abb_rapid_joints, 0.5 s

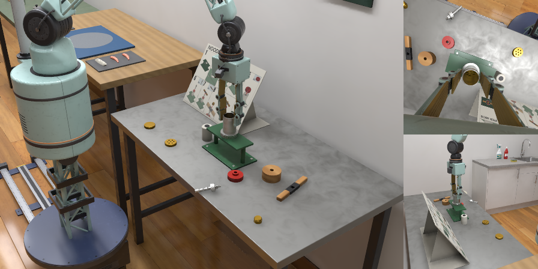R joints 49 44 112 0 24 -61, 500 -538 170, 0 0 -100, -20 98 0, 61. Torso joints 233. Camera -496 -1828 1030, 48 72 -50, 83 -56 -1
MoveAbsJ [48.9,43.7,112.3,0.3,23.8,-60.6], vmax, fine, tool0;
g_MoveTo 61.3;
Set_torso [232.5];

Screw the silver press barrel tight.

MoveAbsJ [48.7,43.6,112.5,-0.5,23.6,-79.0], vmax, fine, tool0;
g_MoveTo 37.4;
